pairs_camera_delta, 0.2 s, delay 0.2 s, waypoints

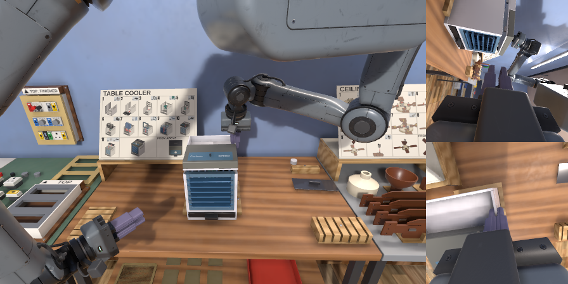R 78 5 847, 4 75 66, 100 -2 -4, 3. L -194 192 617, 72 -39 58, -8 -87 -48, 11. Base. Camera 608, -3 -90 -44

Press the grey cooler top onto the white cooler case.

R: position x=+0 y=+9 z=+4 rotation rx=+0.1 ry=-0.2 rz=+0.0 grip=-3 | L: position x=+0 y=+0 z=+0 rotation rx=+0.0 ry=-0.8 rz=-0.3 | base forward=+0 left=+0 turn_left=+0.0
